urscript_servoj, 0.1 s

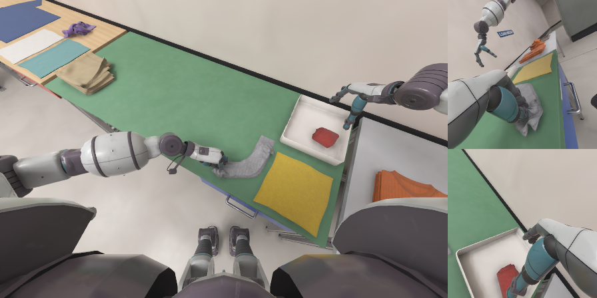R joints 17 95 -27 122 56 -41 47, 535 -482 1024, 0 0 -100, 100 1 0, 119, tips 21 -14 152, 30 128 154, 6 130 155. L joints 49 55 -81 121 91 -28 -52, 365 17 841, -1 -35 -94, 1 94 -35, 0, tips 22 -46 154, 30 -64 155, 7 -60 154. Torso joints 554. Base. Head 0 63. Camera 111 0 1514, 45 0 -89, 0 -100 0
servoj([0.3017, 1.6564, -0.4666, 2.1237, 0.9715, -0.7195, 0.8274]) # right
rq_move(0) # right
set_thumb([0.021, -0.014, 0.152]) # right
set_index([0.030, 0.128, 0.154]) # right
set_middle([0.006, 0.130, 0.155]) # right
servoj([0.8585, 0.9687, -1.4177, 2.1087, 1.5948, -0.4937, -0.9128]) # left
rq_move(255) # left
set_thumb([0.022, -0.046, 0.154]) # left
set_index([0.030, -0.064, 0.155]) # left
set_middle([0.007, -0.060, 0.154]) # left
set_torso([0.554])
set_base([0.000, 0.000, 0.0000])
set_head([0.0008, 1.0986])

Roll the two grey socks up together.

set_thumb([0.021, -0.013, 0.152]) # right
set_index([0.030, 0.129, 0.154]) # right
set_middle([0.006, 0.129, 0.155]) # right
servoj([0.8588, 0.9706, -1.4169, 2.1097, 1.5971, -0.4951, -0.9144]) # left
set_thumb([0.026, -0.084, 0.138]) # left
set_index([0.028, -0.038, 0.144]) # left
set_middle([0.006, -0.050, 0.148]) # left
set_base([0.000, 0.000, -0.0002])
